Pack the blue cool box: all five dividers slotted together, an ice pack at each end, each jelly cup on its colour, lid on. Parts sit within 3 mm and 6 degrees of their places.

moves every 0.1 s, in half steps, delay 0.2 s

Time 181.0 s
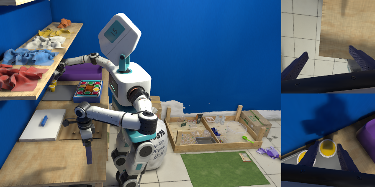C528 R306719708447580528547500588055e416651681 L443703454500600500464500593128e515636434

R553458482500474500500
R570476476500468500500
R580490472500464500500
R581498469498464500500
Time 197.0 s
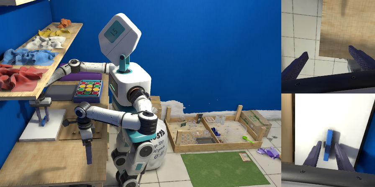C528 R342733560500600500401500489042e389648616 L443703454500600500464500593128e515636434

hold
R502500500500500500460
R500500500500500500460
R500500500500500500460
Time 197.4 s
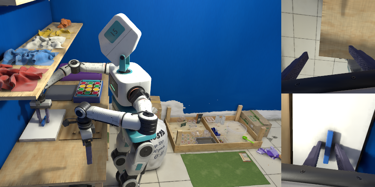C528 R342734560500600500401500489042e389647616 L443703454500600500464500593128e515637434

R500500500500500500469
hold
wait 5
R500490500
R500478500
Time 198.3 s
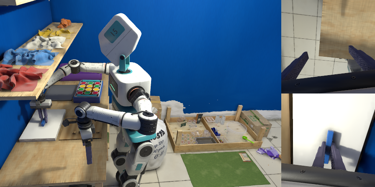C528 R342734560500600500401500489016e389647616 L443703454500600500464500593128e515637434

R500462498
R500450498
R500438500
R501434504
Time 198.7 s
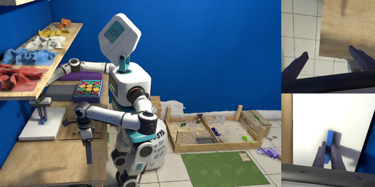C528 R342727559500600500401500489016e389644616 L443703454500600500464500593128e515637434

R509432521
R518434543
R528454572500502500500
R537478590
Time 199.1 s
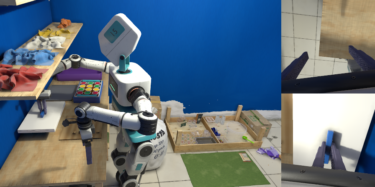C528 R344713564500600500401500489016e390636623 L443703454500600500464500593128e515637434

R541494599
R541498599
R541500599
R543500599502502498500
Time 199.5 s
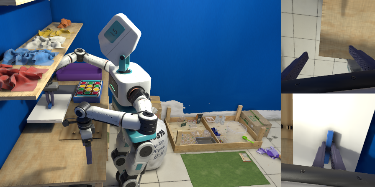C528 R353710585499600499401499490016e395633647 L443703454500600500464500593128e515637434

R542498597e547504590
R540498598
R541498599
R541500599
